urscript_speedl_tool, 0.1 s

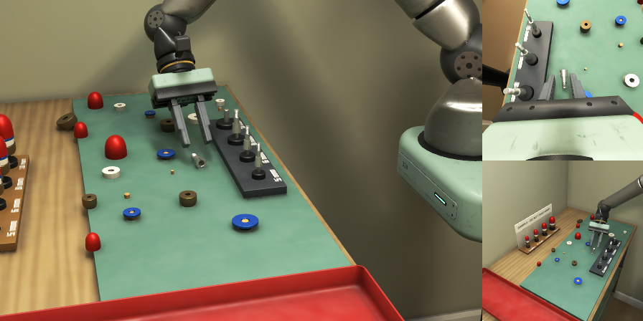R -83 519 1250, 26 75 -60, -92 0 -39, 29. Camera 1435, 0 41 91, 100 1 0

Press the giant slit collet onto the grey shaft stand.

speedl(in_tool([-0.046, 0.008, 0.050, 0.00, 0.00, 0.00]), a=5)
rq_move(187)
